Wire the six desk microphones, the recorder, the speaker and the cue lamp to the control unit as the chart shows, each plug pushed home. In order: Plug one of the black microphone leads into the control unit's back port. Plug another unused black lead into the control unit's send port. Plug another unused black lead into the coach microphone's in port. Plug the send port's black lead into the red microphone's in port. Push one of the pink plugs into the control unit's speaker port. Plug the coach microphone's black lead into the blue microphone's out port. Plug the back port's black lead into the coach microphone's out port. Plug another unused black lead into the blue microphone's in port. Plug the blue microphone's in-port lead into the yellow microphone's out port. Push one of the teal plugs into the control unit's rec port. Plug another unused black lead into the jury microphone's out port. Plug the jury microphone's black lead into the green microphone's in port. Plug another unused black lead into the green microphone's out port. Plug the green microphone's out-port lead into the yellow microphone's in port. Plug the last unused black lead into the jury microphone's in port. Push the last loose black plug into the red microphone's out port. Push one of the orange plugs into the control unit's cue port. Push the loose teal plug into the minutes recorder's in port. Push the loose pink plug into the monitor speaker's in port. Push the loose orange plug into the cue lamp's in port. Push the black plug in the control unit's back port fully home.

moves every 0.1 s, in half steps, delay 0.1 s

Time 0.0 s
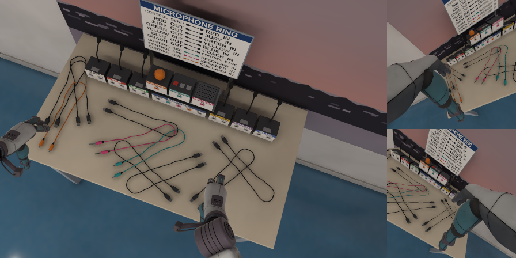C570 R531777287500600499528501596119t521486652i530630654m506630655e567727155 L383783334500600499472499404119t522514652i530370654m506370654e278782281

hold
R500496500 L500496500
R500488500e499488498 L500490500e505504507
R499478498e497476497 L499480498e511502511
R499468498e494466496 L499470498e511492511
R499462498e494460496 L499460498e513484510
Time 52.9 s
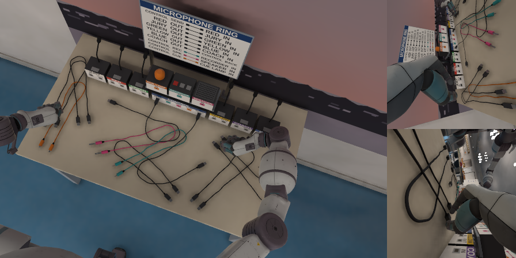C570 R563863367450570551419482444011t521536653i523580655m509554593e577783262 L378815384487571570402500482011t521464653i523419654m509446592e276730280

R500506500
R500506500
R500506500
R500500500t502499501
hold
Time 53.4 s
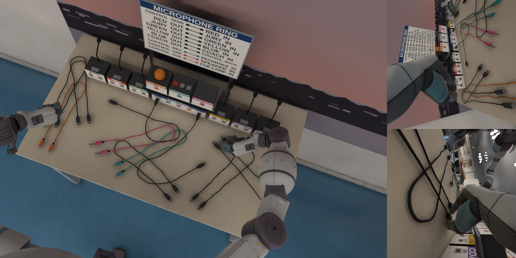C570 R563863367450570551419482444011t520536653i523580655m509554593e577784262 L378815383487571570402500482011t521464653i523419654m509446592e276730280

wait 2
Rt503499500
Rt503498500
R500504500
R500512500
R500514500
Rt504498501
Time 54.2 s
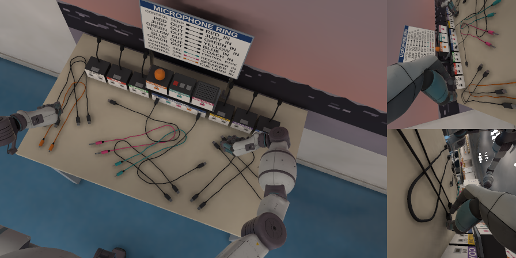C570 R563864367450570551419483444010t519537652i523580655m509554593e576784263 L378815383487571570402500482011t521464653i523419654m509446592e276730280

hold
Rt506497502
Rt507497502
Rt504501501i500497500
Rt503504500i500495500
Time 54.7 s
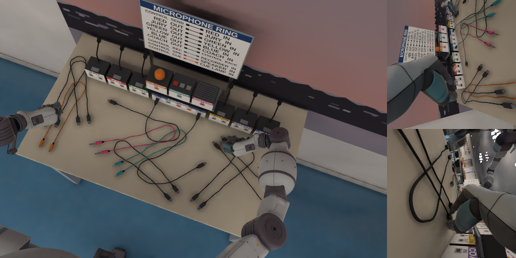C570 R563864366450570552419483444009t518538653i523580655m509554593e577784262 L378815383487571570402500482011t521464653i523419654m509446592e276730280

Rt503505500i500495500
Rt504505500i501495500
Rt505505500i501495500
Rt504501500i500499499
Rt505507498i501493497m500500499
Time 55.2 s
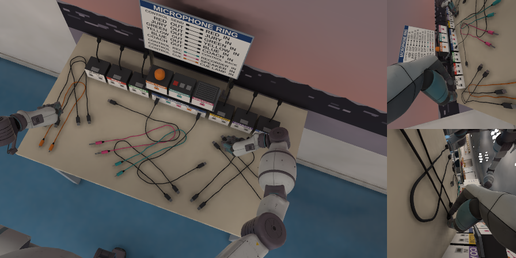C570 R563864367450570552419483444002t517541653i524574655m509554593e576784263 L378815383487571570402500482011t521464653i523419654m509446592e276730280

Rt506514496i502487495m500499496
Rt506518495i503484495
Rm500500496
Rm500500496
Rm500500496
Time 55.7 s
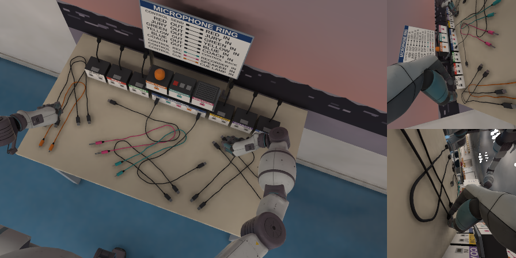C570 R563864367450570551419483444000t517543653i525572654m509554587e576784263 L378815384487571570402500482011t521464653i523419654m509446592e276730280

Rm500500496
hold
Rm500500496
R499502498
R499494498
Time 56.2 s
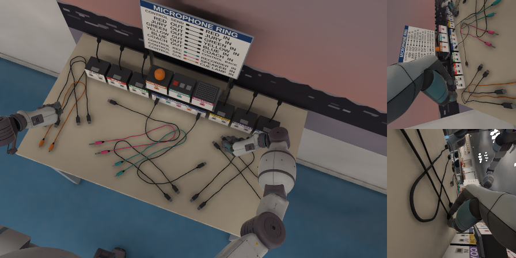C570 R563864367450570551419482444000t517543653i525572654m509554581e576784263 L378815384487571570402500482011t521464653i523419654m509446592e276730280

R500484500500504500500t506517495m500501498
R503474501501510502500t505514496i501488496
R503474501501518502500t504509498i500493498m500502498
R505482502500526500500t504507498i500495498
R508488504500534500500t504509498i501493498
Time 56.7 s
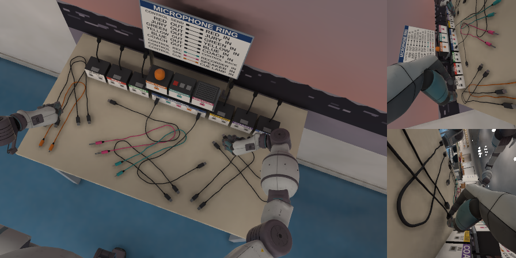C570 R564859367456570556413482454002t519542653i524573655m509556578e582783254 L378815384487571570402500482011t521464653i523419654m509446592e276730280

R508492504501538502500t503511497i501490497e533500428
R508496504501540502500t502512496i502488496e531500429
R508496505501542502500t502514496i502486496
R508498505501542502500t503515495i503485495
R508496505503540501500t503516495i503484495
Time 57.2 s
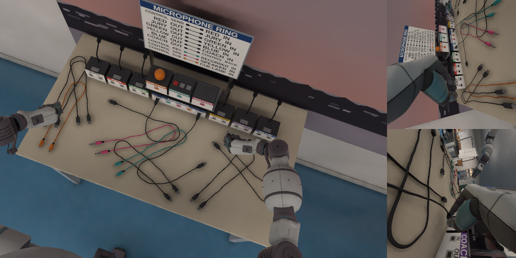C570 R567858370479571568402482488001t519543653i524573655m509556578e589784237 L378815384487571570402500482011t521464653i523419654m509446592e276730280

R507496506503540501500e517496447
R507498508503540501500e516494451
R507496508503540501500e515494458
R505502507501538502500
R507498506502532499500
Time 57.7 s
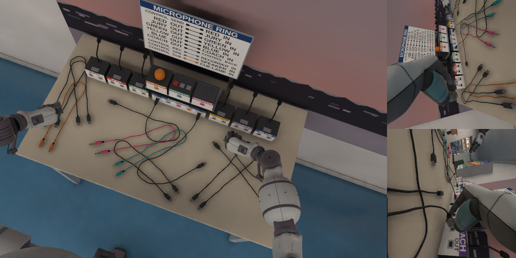C570 R569857372503570571404482522001t519543653i525573655m509556578e593782226 L378815384487571570402500482011t521464653i523419654m509446592e276730280

R504498505502524499500
R503498503502514499500
R501500502t503513496i501487495
Rt502508498i500492497
Rt502506498i500494498
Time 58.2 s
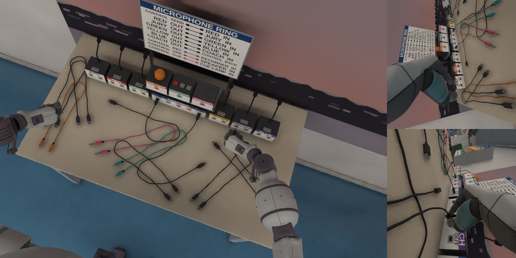C570 R570857372511570571407482533001t518543653i524573655m509556578e594781224 L378815384487571570402500482011t521464653i523419654m509446592e276730280

hold
hold
R499502503501506502500
R499504509501508504500
R500504513501506502500
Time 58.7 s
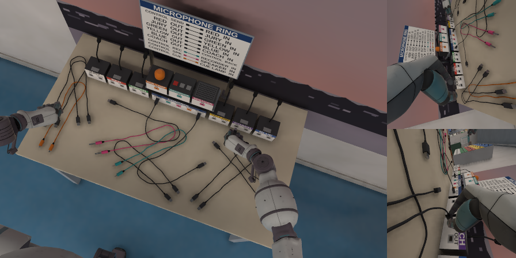C570 R570857373513569571409480535002t518542652i524573655m509556578e594782224 L378815384487571570402500482011t521464653i523419654m509446592e276730280

R504502518500504500500
R506500517
R506500515
hold
Rt501509498i501492498
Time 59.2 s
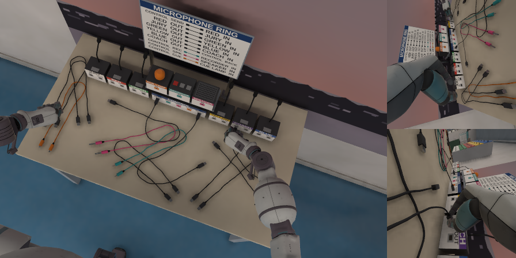C570 R571857376514570571409480537002t519542652i524573655m509556578e593783226 L378815383487571570402500482011t521464653i523419654m509446592e276730280

Rt501511497i501490497
Rt502512497i502488496
R502502506t502517495i503484494m500500501
R503502509t504527490i505474489
R504502511t504532488i505471487
R503504514t504531487
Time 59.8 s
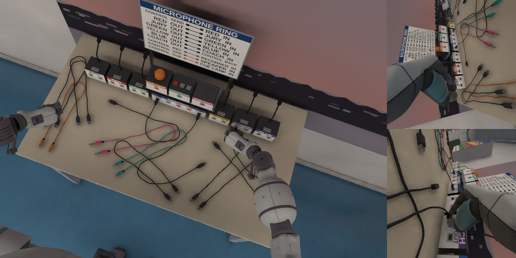C570 R572857377514570571409480537000t520543652i530571654m509556579e593783227 L378815383487571570402500482011t521464653i523419654m509446592e276730280

R504504518t503531487
R505502519i503471487e494498519
R506502521e496498518
Rt507531487i504471486
hold
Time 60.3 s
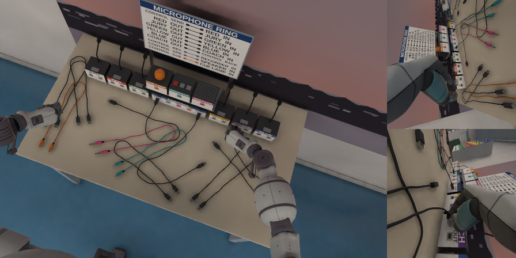C570 R572858379514570570409480537000t518544652i527572654m509556579e592783229 L378815383487571570402500482011t521464653i523419654m509446592e276730280

hold
hold
R502500506t506529489i504473488m500500499
R499500498t506525491i504476490
R499500496t505523492i502478491
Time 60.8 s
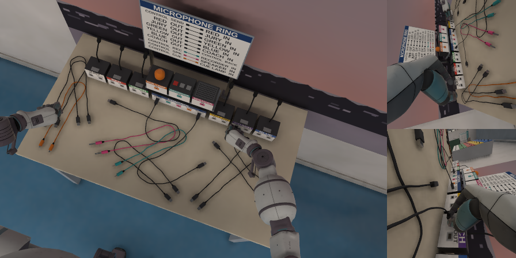C570 R572857379514570570409480537000t519543652i527572654m509556579e592783228 L378815383487571570402500482011t521464653i523419654m509446592e276730280

Rt504521493i500480492
Rt504519494i500481493
Rt505513497i501487496
Rt505510498i501490497
Rt505513496i502488495e492514496
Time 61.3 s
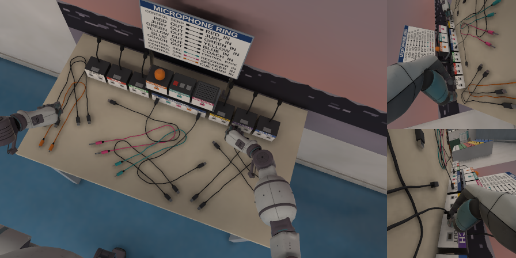C570 R572858378514570571409480537001t518542653i524572655m509556578e593783228 L378815384487571570402500482011t521464653i523419654m509446592e276730280

R500500500t504514496i502487495e484530491
Rt504516495i502485495e479540489
Rt504519494i503482494e479542489
Rt505518494e477544489
Rt504516495i502485494e472546489
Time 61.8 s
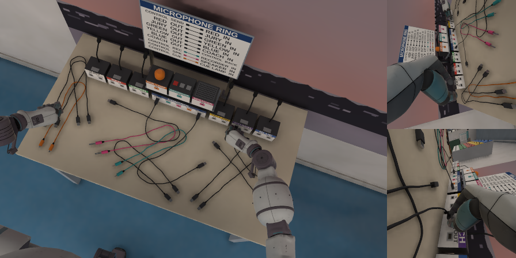C570 R572858378514570570409480537001t518543652i525572655m509556578e588792225 L378815384487571570402500482011t521464653i523419654m509446592e276730280

Rt505519494i503482493e469548490
Rt504516495i502485494e468548493
Rt504515496i502486495e464550494
Rt504516495i502485495e460550496
Rt504514496i502487496e457550499
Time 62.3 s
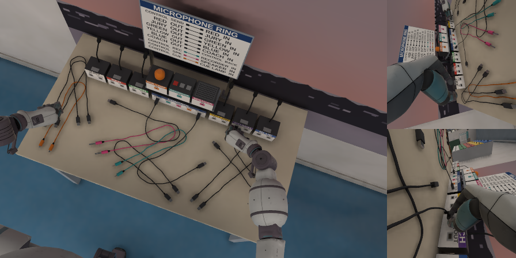C570 R572858378513570571409480537001t517543653i524572654m509556578e578805223 L378815384487571570402500482011t521464653i523419654m509446592e276730280

Re452552503
Rt504517495i503484494e448552504
R500500500t502508498i501492498e461538504 L506504504500496500500
Rt500499500i499500500e482518502 L516510509499492498500
Ri500501500 L536520517501482497500
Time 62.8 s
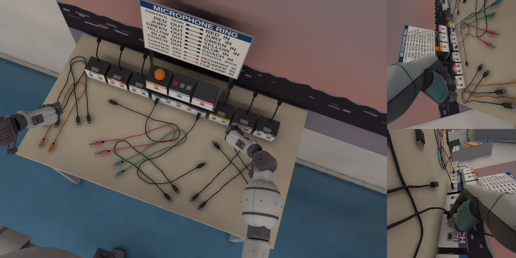C570 R572858378513569571409480537002t517542653i524573655m509556578e568815224 L379816384486571569402500480011t521464653i523419654m509446592e277730282

R501498502 L555530527502474495500
R499490498t501500500i500501500 L571536536504466492500
R495478491t501499500i500501500 L576542538504462492500
R492466473t501495500i499505500m500500502 L580542539504462494500
R491454452500502500500t502495500m500499506 L580544537504462494500
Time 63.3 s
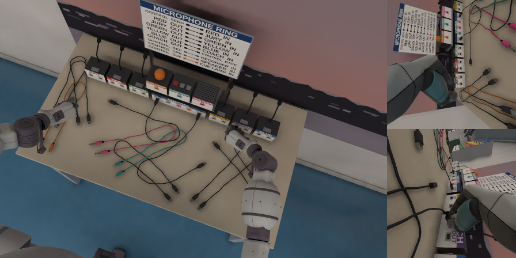C570 R571855377514569571409481537005t518540653i524575655m509556578e570814221 L393825392472571565411506455011t521464653i523419654m509446592e291739308

R495446434499508498500t502497500m500499505 L580544537506460493500e602550614
R496440420499512496500t502499501m500499508 L580542537506460493500
R499438411496514495500i500501500m500501505 L580542537507460495500
R502438408496516495500t502500500m500501505 L578546537505460496500
R506440406498516494500t501500500 L578546537506462498500
